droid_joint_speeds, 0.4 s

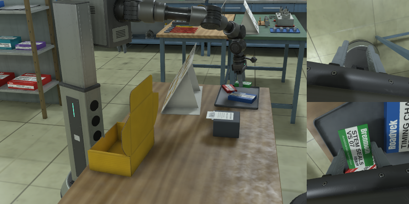R joints 82 61 -113 62 -60 1 -8, 492 -663 57, 4 -17 -99, -98 -21 0, 53. L joints 100 20 -119 134 -69 -21 21, 407 170 151, 21 0 -98, 0 -100 0, 40. Torso joints 798. Base. Camera -1290 -1483 726, 72 59 -37, 63 -78 -3

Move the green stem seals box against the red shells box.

[0.06, -0.05, -0.02, 0.13, -0.16, -0.04, 0.83, 0.56, 0.03, 0.00, 0.01, 0.02, -0.01, 0.03, 0.02, 0.63, -0.010, 0.000, 0.000, 0.000]
